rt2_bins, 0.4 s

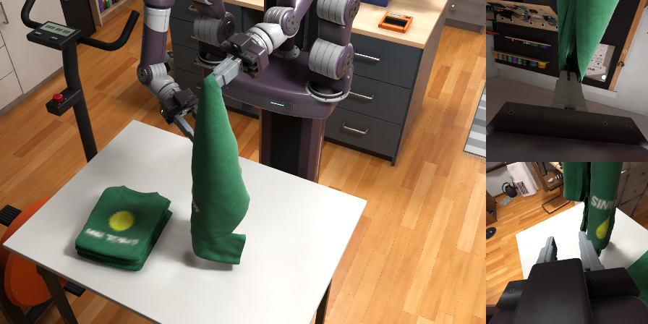R 423 -24 1079, 31 86 -40, 94 -35 -2, 40. L 529 91 1343, 94 -25 -21, 26 97 0, 3. Base. Camera 1300 578 1984, -63 -35 -69, -47 88 -1

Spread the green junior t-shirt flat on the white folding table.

0 152 127 137 142 120 167 147 128 128 128 128 128 128 251 128 128 128
